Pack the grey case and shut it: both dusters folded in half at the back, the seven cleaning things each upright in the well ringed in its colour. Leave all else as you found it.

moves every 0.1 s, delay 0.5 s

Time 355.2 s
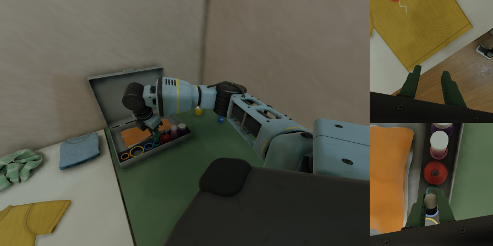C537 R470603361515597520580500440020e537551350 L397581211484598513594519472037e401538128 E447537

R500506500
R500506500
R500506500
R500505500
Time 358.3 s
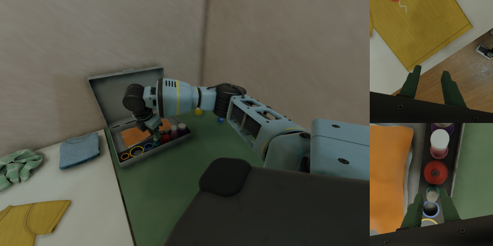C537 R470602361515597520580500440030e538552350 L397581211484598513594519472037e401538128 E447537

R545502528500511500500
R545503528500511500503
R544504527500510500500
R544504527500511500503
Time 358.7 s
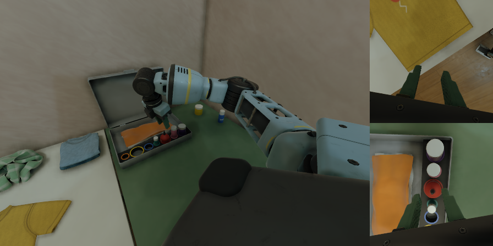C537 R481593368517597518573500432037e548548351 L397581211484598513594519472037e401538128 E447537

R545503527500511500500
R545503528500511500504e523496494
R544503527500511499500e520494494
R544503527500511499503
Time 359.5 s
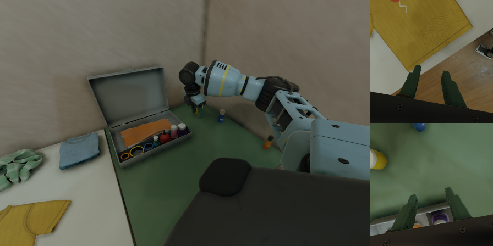C537 R521595392521597511547500412050e575547348 L397581211484598513594519472037e401538128 E447537

R526501516500507499500
R515501510501504499500
R507501505
hold
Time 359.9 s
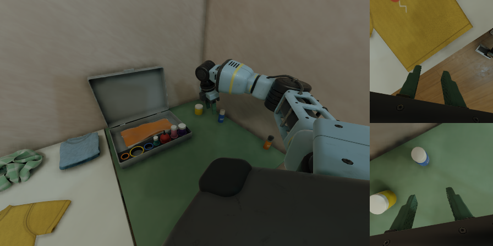C537 R540596404524597508533499405053e581546346 L397581211484598513594519472037e401538128 E447537

hold
hold
R501504500
R503510500
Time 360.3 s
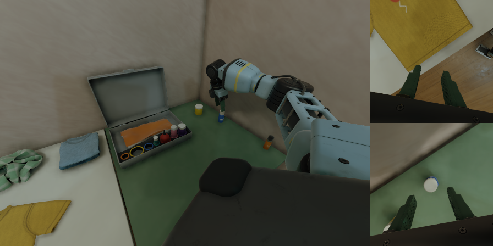C537 R552597411525597505522500403056e582546345 L397581211484598513594519472037e401538128 E447537

R505518500
R506523500
R507526500
R506525500
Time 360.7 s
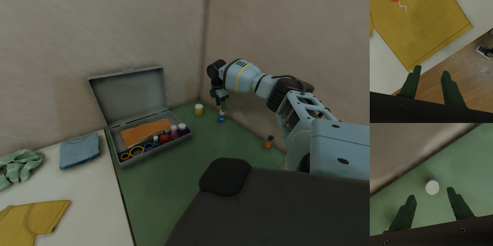C537 R553597412525597506522500403056e582546345 L397581211484598513594519472037e401538128 E447537

R505519500
R503512500
R501506500
R500502500
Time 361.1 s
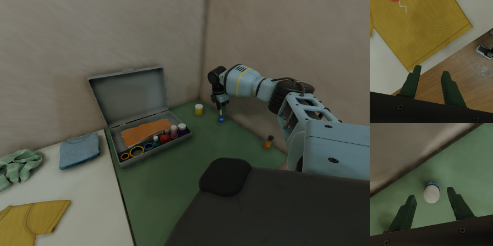C537 R555605412526596506522500403056e583548345 L397581211484598513594519472037e401538128 E447537

hold
hold
R500500500500500500460
R500500500500500500460
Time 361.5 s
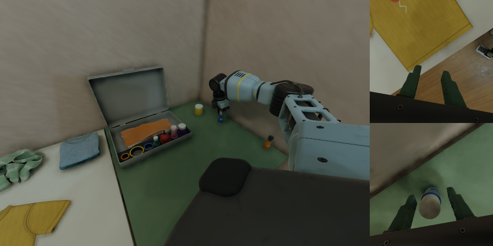C537 R557613412526596506522500402056e584549344 L397581211484598513594519472037e401538128 E447537

R500500500500500500460
hold
R500500500500500500460
R500500500500500500465
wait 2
R500497500
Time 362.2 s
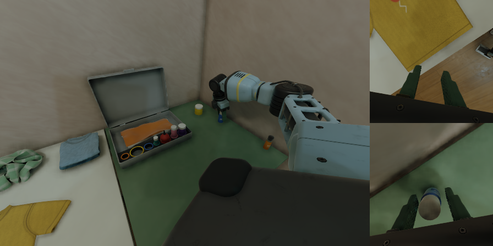C537 R557613412526597506522500402042e584549344 L397581211484598513594519472037e401538128 E447537

R500491500
R500480499
R499469499
R492464495500498501500
R481466489500494500500
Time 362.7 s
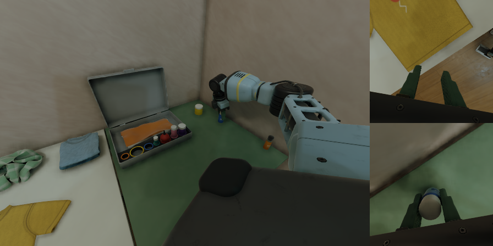C537 R557613412526597506522500402030e584549344 L397581211484598513594519472037e401538128 E447537

R470475482500491500500
R461486477500488500500
R457493475500487500500e493497504
R455495474499486500500
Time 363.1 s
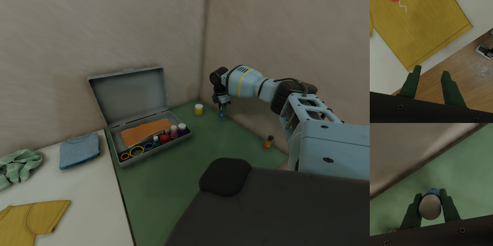C537 R556603411525597506522500403030e584548344 L397581211484598513594519472037e401538128 E447537

R455495474499486500500
R456496474500486500500
R455495474500486500500
R455495474500486500500
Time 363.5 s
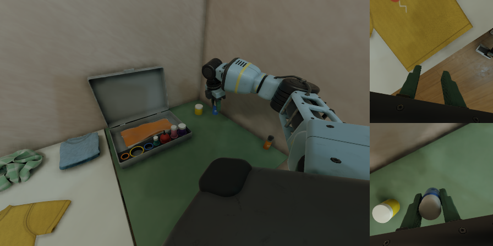C537 R542594403524597510537501407030e584546344 L397581211484598513594519472037e401538128 E447537

R456495474500485500500e476498507
R456495474500485500500
R455495473500486500500
R455496473499486500500
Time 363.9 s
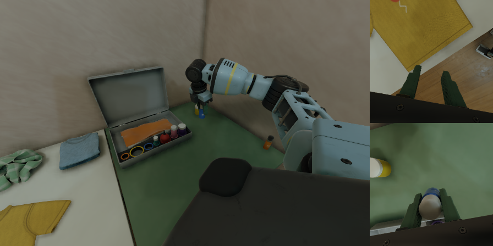C537 R523592392521597515556501417030e579546346 L397581211484598513594519472037e401538128 E447537

R456495474499486500500
R455495474500486500500
R455495473500486500500e464497501
R455495474500486500500e463496499
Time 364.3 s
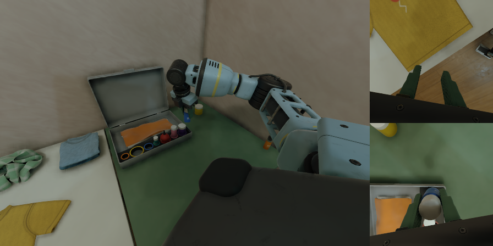C537 R503590380518597519573500431030e568546349 L397581211484598513594519472037e401538128 E447537

R457497475500486501500e463499497
R459502475500487501500e466499496
R468510480500490500500e473502496
R479519488500494500500
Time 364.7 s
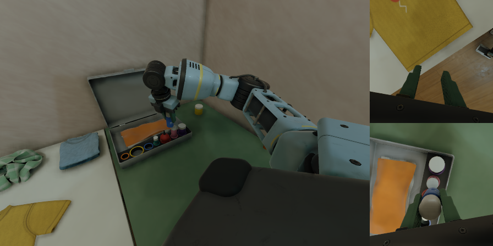C537 R483588369514597522586500448030e553547351 L397581211484598513594519472037e401538128 E447537

R490525495
R497527499500499500500
R500524500
R500518500
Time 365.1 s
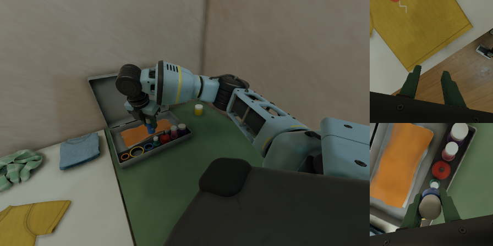C537 R465588358509597524594500467030e537546350 L397581211484598513594519472037e401538128 E447537

R500511500
R500505500
hold
hold
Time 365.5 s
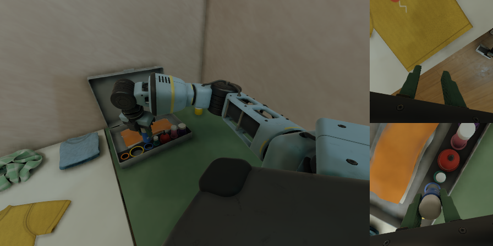C537 R461598356508597524595500470030e532550349 L397581211484598513594519472037e401538128 E447537

hold
R499502500
R499504501
R499505501
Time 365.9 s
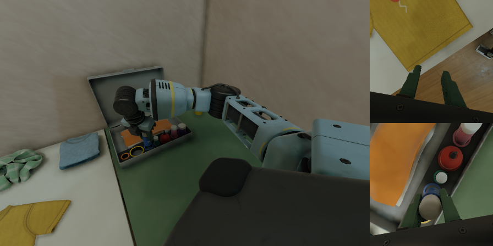C537 R461603356508597524595500470030e533552349 L397581211484598513594519472037e401538128 E447537

R500506501
R500506500
R500506500
R500506500
R500506500
R500505500
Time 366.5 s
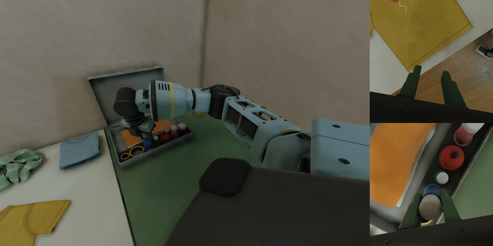C537 R461604356508597524595500470030e533553349 L397581211484598513594519472037e401538128 E447537

R500505500
R500505500
R500506500
R500506500
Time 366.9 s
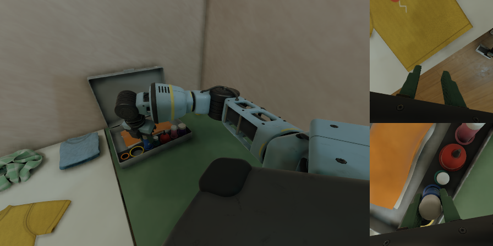C537 R461607356508597524595500470030e533554349 L397581211484598513594519472037e401538128 E447537

R500506500
R500505500
R500505500
R499504500
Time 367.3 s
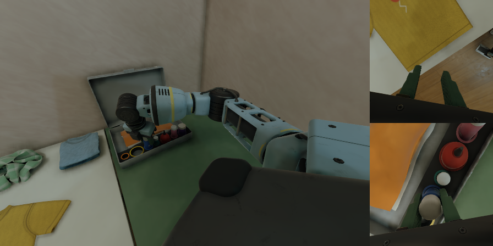C537 R461609356508597524595500470030e533555349 L397581211484598513594519472037e401538128 E447537

hold
hold
R500502500500500501510
hold
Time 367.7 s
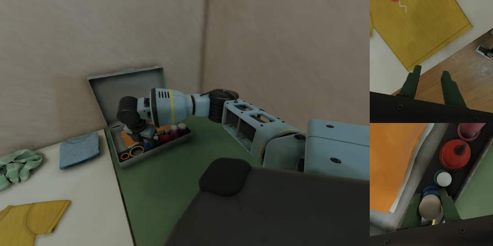C537 R461612356508597524595500470030e533557348 L397581211484598513594519472037e401538128 E447537

hold
R500500500
R500499500
R500495500
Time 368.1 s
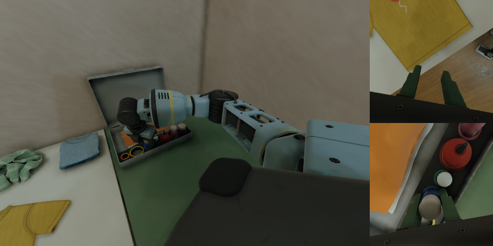C537 R461612356508597524595499470030e532557348 L397581211484598513594519472037e401538128 E447537

R500488500e500492501
R500477500e501487502
R501468500e501484502
R505464505501499500500
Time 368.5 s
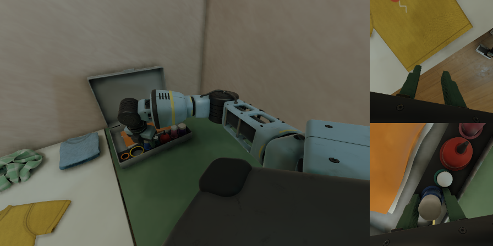C537 R461613356507597524595500470040e533557348 L397581211484598513594519472037e401538128 E447537

R511464513501498500506
R521478524502497499500
R529492534503495500509
R533501540503495500500
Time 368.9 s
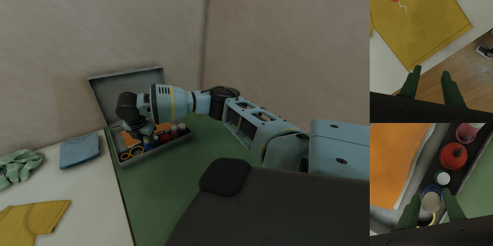C537 R461606356507597524595500470040e533554349 L397581211484598513594519472037e401538128 E447537

R534502541503495500513
R534502541503494499500e536497500
R534502540504494500504e533496499
R534502540504495500500e530496498
